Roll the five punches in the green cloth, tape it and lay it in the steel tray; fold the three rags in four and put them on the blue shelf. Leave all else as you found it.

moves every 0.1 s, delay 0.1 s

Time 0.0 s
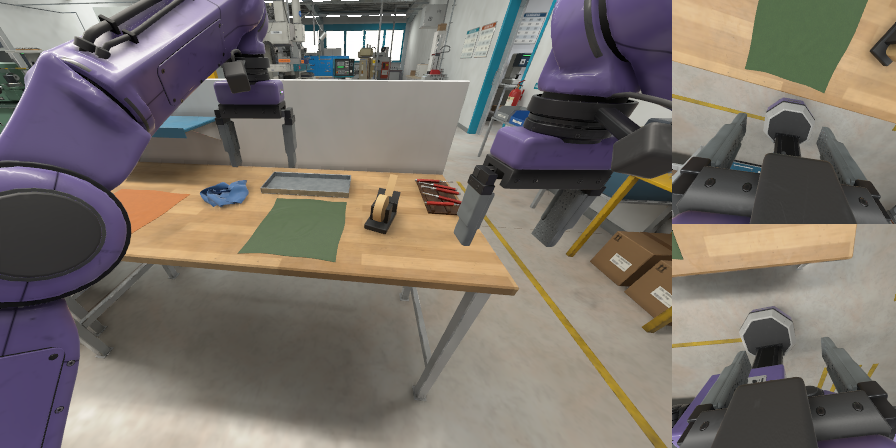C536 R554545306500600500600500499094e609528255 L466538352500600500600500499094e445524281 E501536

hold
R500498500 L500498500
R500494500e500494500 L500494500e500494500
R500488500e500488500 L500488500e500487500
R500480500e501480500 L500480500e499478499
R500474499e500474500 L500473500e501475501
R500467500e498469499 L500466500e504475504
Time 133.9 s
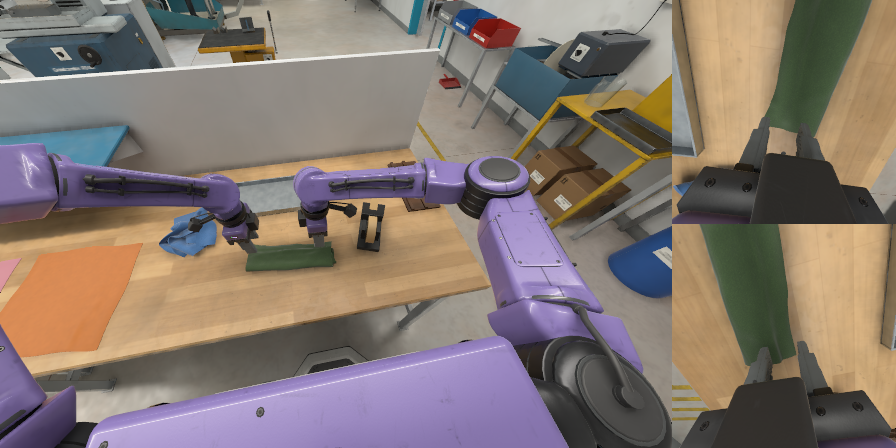C555 R488642337499600500488500599035e569571319 L440641331502600500512500401037e408530277 E490555

hold
hold
hold
hold
R500502496500500500507 L502503497500501500505
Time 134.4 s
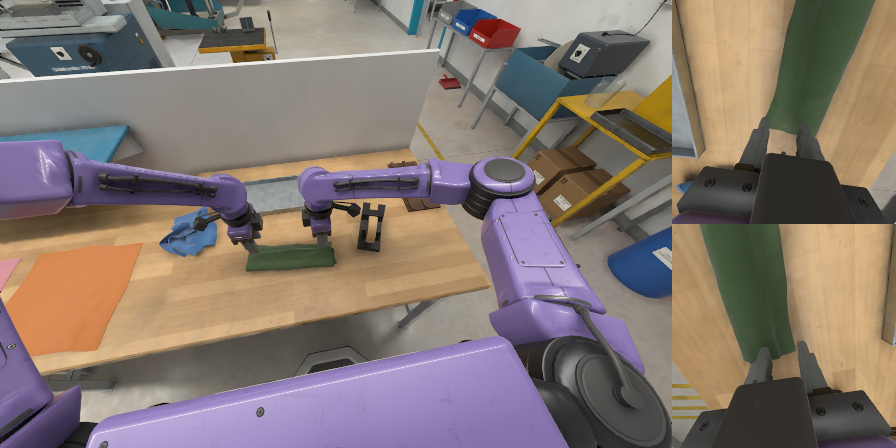C555 R490642337500600500488500599035e570571319 L441641331500600500512500401037e409529278 E490555

R500506491500502500500 L503507494499502500500
R500511485500503500500 L505513490499504501500
R500516482500504500500 L506517488499504501500
R500517485 L505518490
R501516490 L504516493500502500500
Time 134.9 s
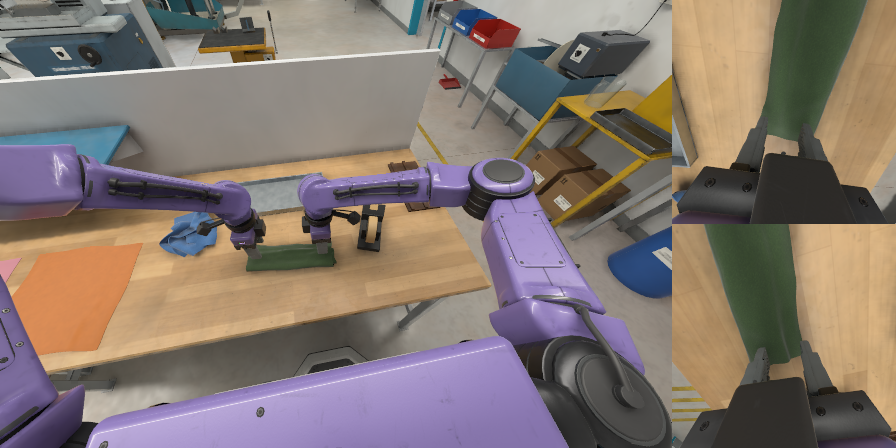C555 R490646332500600500491500600042e570572319 L443646328500600499509499400042e411530280 E490555

R500511495 L501511497
R500506498
L500502499
hold
hold
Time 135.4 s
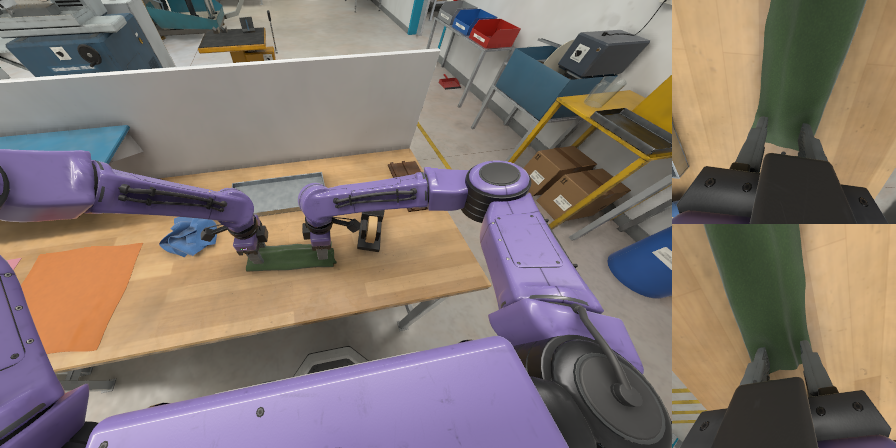C555 R490649331500600500492500600042e570573319 L443649327500600499508499400042e412532281 E490555

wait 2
R500502500e500504500 L500502500
R500504500e499505500 L500504500
R500505500e499505500 L500505500
R500505500e499504500 L500505501
R500506500e498504500 L500506501
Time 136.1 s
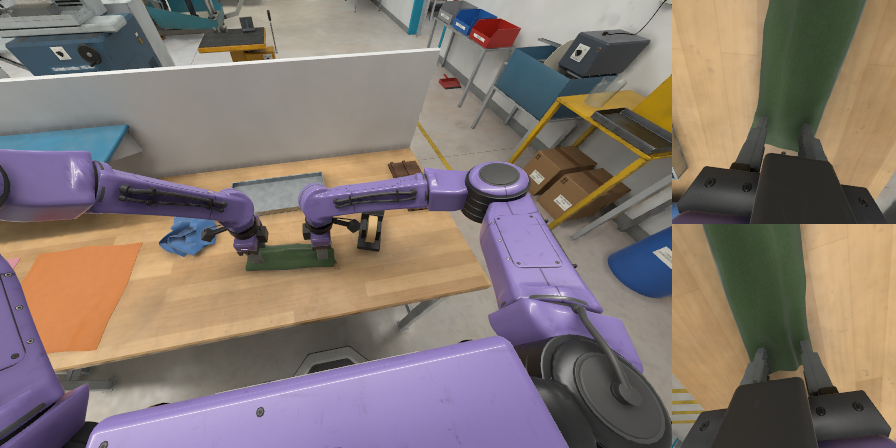C555 R490650331500600500492500600042e570574319 L443650327500600499507500400042e412532281 E490555

R500507499e498504500 L500506500
R500500500 L500500500
hold
hold
hold
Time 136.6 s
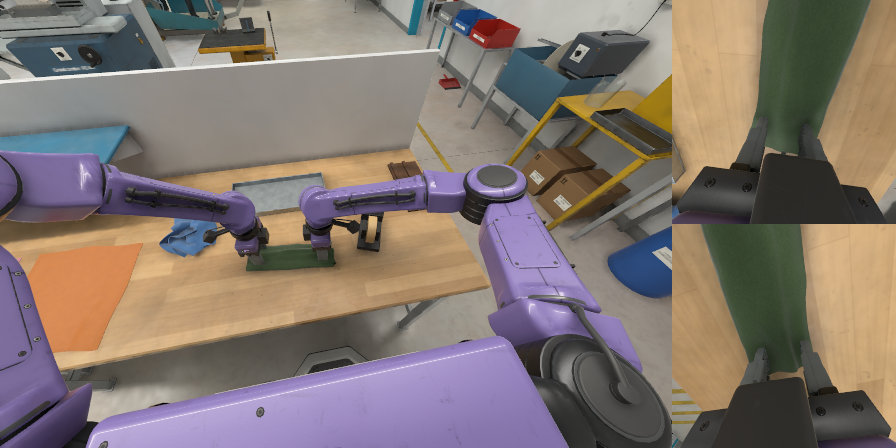C555 R490650331500600499492500600042e570575319 L443651327500600500507500400042e412533282 E490555

hold
hold
hold
R501498500 L501498500
R502497500501501500500 L502496500501499499500
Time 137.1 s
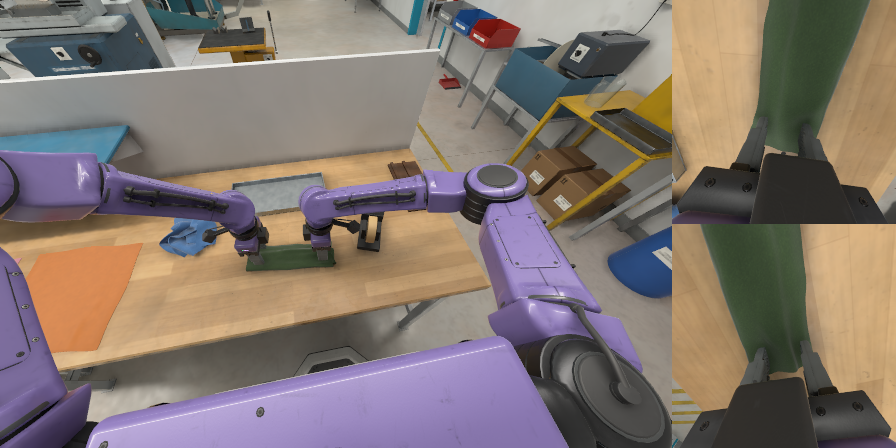C555 R490650331500600500492500600042e570574319 L443650327500600500508500400042e412532282 E490555

R505496500 L503495500
R507497500 L504496500
R508498500 L504498500
R507499500 L504499500
R505500500 L503500500
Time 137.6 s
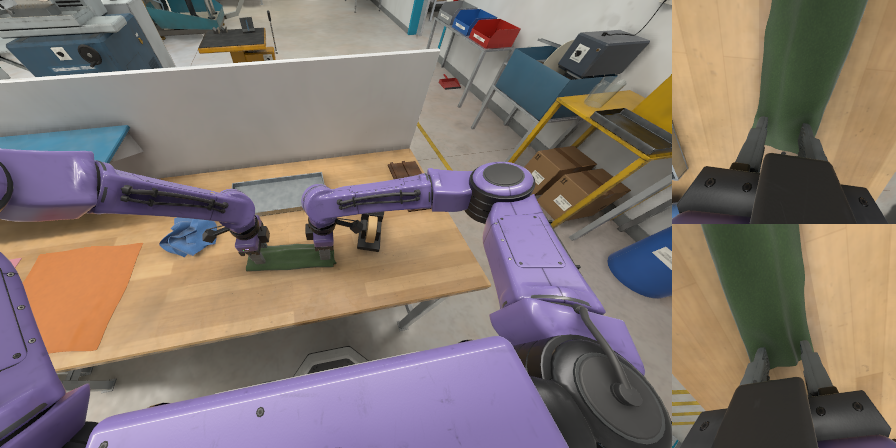C555 R492649331500600500492500600042e572573319 L445649327501600500508500400042e412532281 E490555

hold
hold
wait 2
R500502500 L500502500
R500504500 L500504500
R500506500 L500506500
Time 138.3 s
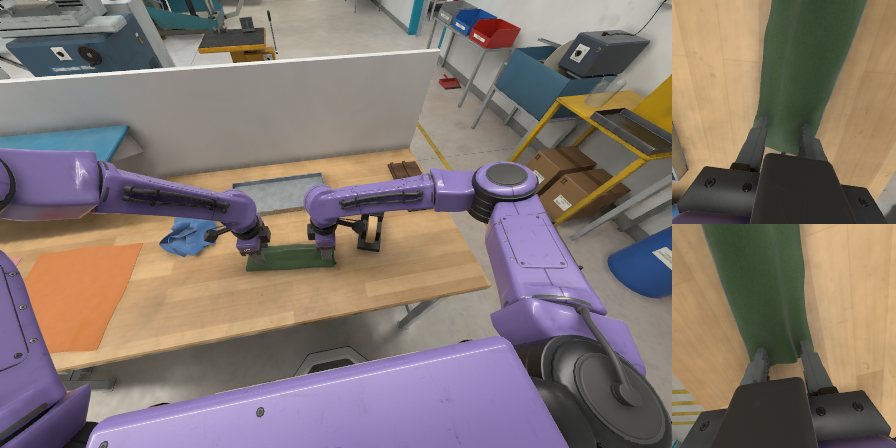C555 R493650331500600500492500600042e573573319 L445649327501600500508500400042e413532281 E490555

R500507500 L500507500500501501500
R500507500 L500508500
R500507500 L500507500
L500505500
R500503500
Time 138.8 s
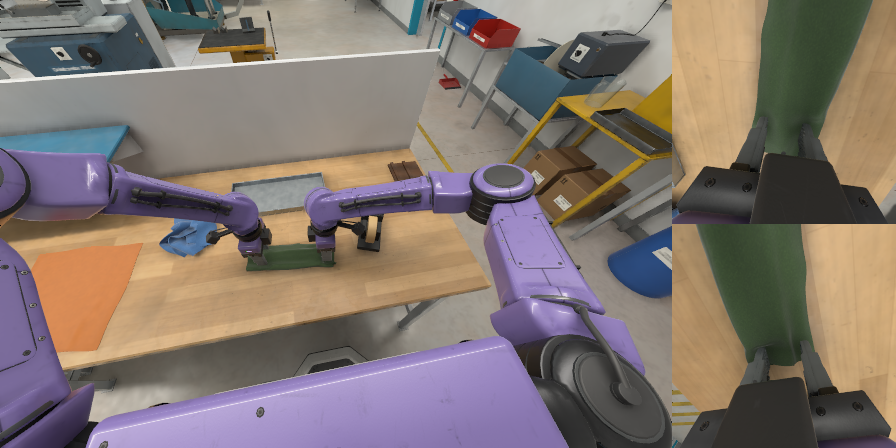C555 R493652331500600500493500600042e573574319 L445652327500600500508500400042e414533283 E490555

R500499500 L500499500
hold
hold
hold
hold
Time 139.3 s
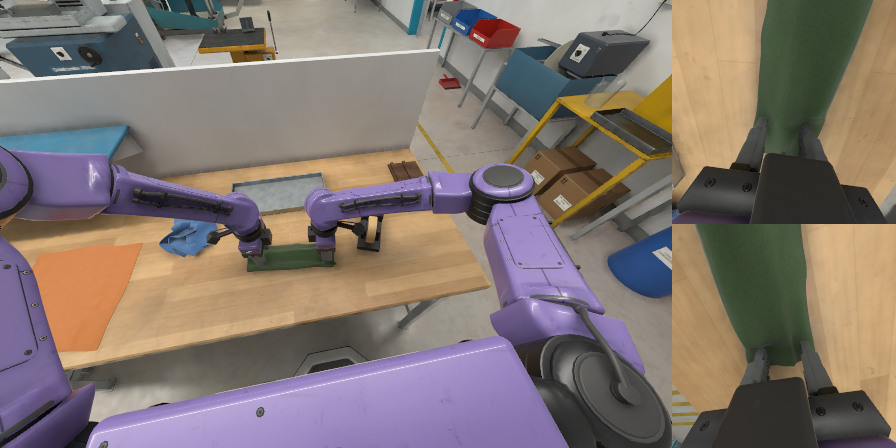C555 R493652331500600500492500600042e573574319 L445652327500600500507500400042e414533283 E490555

R500500500500500500497
R500500500498500499490 L499501500498499500500
R500501500492499499500 L499502501492499499500
R499502500489499499509 L499503501489499499500
R499502500490499500500 L499503500490500499500
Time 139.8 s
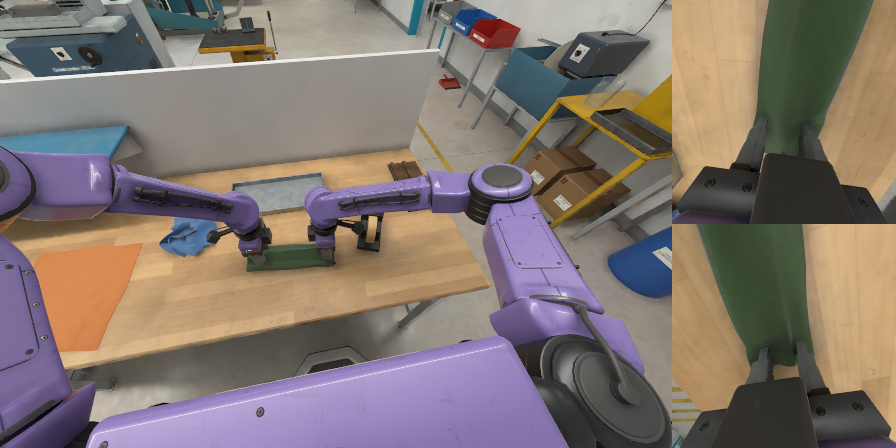C555 R493652331501600495492505600041e572575319 L445652328500600495508495400042e413535284 E490555

R499501500494500500500 L499502500494500499500
hold
hold
hold
hold
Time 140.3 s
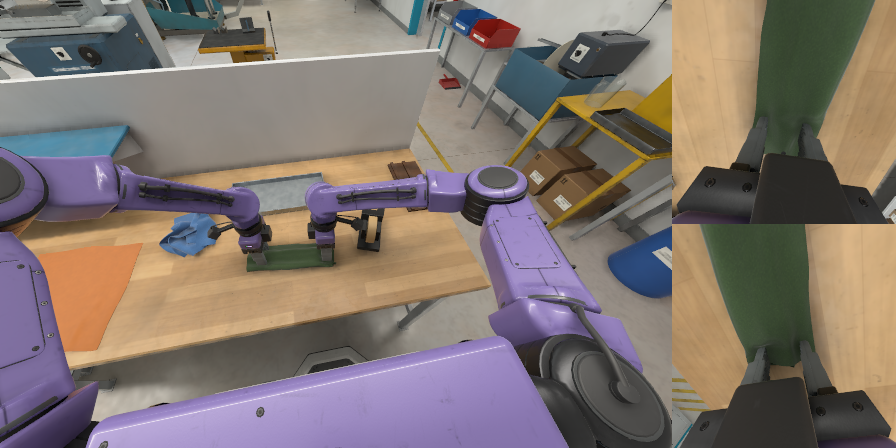C555 R493652331501599489492511599041e571575319 L445653328501599489508489401042e412538285 E490555

hold
hold
R500500500500500500497 L500500500500500500497
R500501500
R500502500500500500497 L500501500
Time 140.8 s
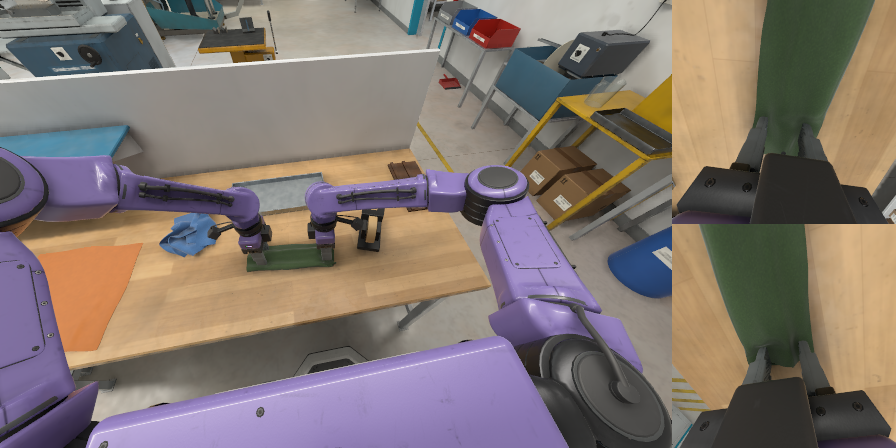C555 R493652331501599489492511599038e571575319 L445653328501599489508489401039e412538285 E490555

L500502500500500500497
R500503499500500500497 L500503499
L500503499500500500497
R500502499500500500497
L500502500500500500497
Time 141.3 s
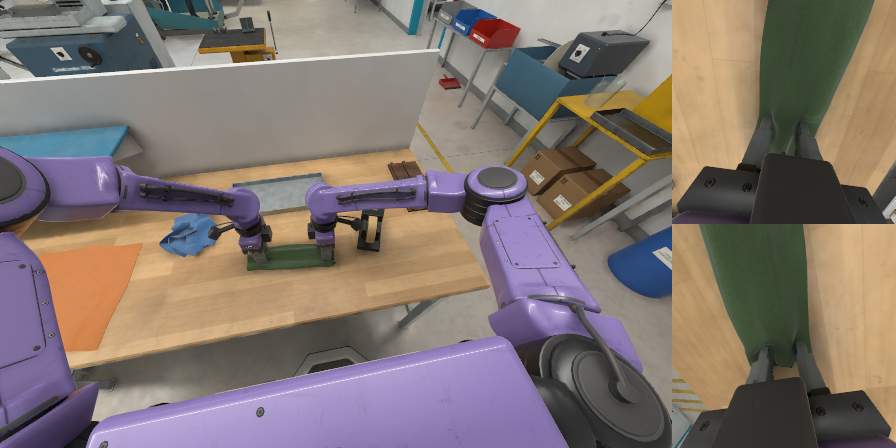C555 R492653331501599490492510599030e571576319 L445653328501599490508490401034e412538285 E490555

R500502500500500499497
L500502500500500500497
R500502500500500499497
L499502499500500500497
R501502500500500500497
